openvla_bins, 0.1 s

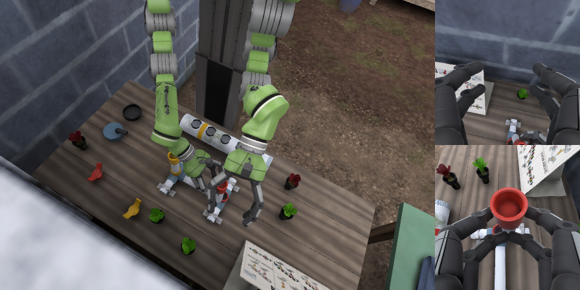R -3 134 849, 58 67 46, -49 74 -46, 36, tips 19 -23 147, 18 28 147, -18 7 141, -18 -5 141. L 29 154 580, -31 94 16, -94 -32 9, 66, tips 18 41 147, 18 -41 147, -18 -41 146, -18 41 147. Base. Camera 1825, 8 -49 -87

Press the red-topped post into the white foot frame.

133 127 135 128 128 128 42 128 128 128 128 128 128 128 128 128 128 128 128 128 128 128 128 128 128 134 128 128 128 128 128 128 128 128 128 128 128 128 128 128 128
